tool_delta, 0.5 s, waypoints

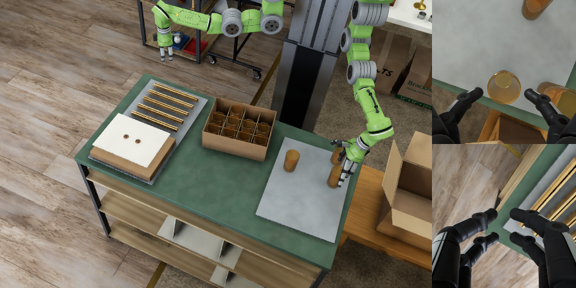R -194 1335 1544, 0 100 0, 20 0 -98, 15, tips 19 -15 146, 18 15 147, -18 15 146, -18 -15 147. L 528 1338 929, -34 94 2, 5 0 100, 126, tips 18 98 131, 18 -104 128, -18 -37 147, -18 38 147. Base. Camera 1482, 3 79 61, 100 -3 0

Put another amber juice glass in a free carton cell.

R500500500500500500499t500500500i500500500m500501500r500500500 L493501518499501501500t500500500m500500500r500500500 B500500500
